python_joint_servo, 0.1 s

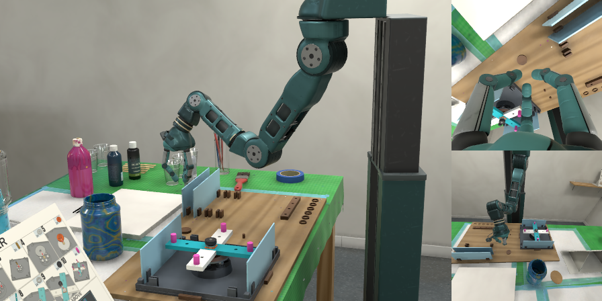R joints 34 28 97 27 -95 145, 494 -224 188, -3 1 -100, -98 -19 3, 21, tips 0 -19 153, 16 9 153, -16 9 152. Torso joints 713. Base. Camera 232 1608 753, 6 -97 -25, -100 -6 -3
arm.servo_j([0.599, 0.483, 1.691, 0.469, -1.661, 2.528])
arm.gripper.move(0.021)
arm.move_thumb(0.000, -0.019, 0.153)
arm.move_index(0.016, 0.009, 0.153)
arm.move_middle(-0.016, 0.009, 0.152)
torso.move(0.713)
base.move(0.000, 0.000, 0.000)

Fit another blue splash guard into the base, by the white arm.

arm.servo_j([0.693, 0.531, 1.584, 0.463, -1.596, 2.505])
arm.move_index(0.016, 0.010, 0.153)
